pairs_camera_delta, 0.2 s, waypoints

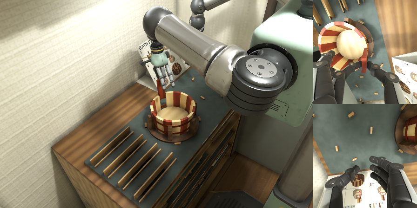R 207 -227 1324, 5 73 68, -69 52 -50, 24, tips 0 -22 145, 23 20 146, 0 20 146, -23 20 146. L 21 -121 1182, 11 80 58, -44 -49 75, 6, tips 0 12 144, 23 -78 145, 0 -12 146, -23 -83 143. Base. Camera 951, -5 -73 -68

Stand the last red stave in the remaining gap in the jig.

R: position x=+0 y=+0 z=+0 grip=+1 thumb thumb_x=+0 thumb_y=+0 thumb_z=+0 index index_x=+0 index_y=+0 index_z=+0 middle middle_x=+0 middle_y=+0 middle_z=+0 ring ring_x=+0 ring_y=+0 ring_z=+0 | L: position x=+4 y=+22 z=+17 rotation rx=+0.1 ry=+0.0 rz=-0.1 grip=-6 thumb thumb_x=+0 thumb_y=-11 thumb_z=-4 index index_x=+0 index_y=+0 index_z=+0 middle middle_x=+0 middle_y=+17 middle_z=-8 ring ring_x=+0 ring_y=+0 ring_z=+0 | base forward=+0 left=+0 turn_left=+0.0
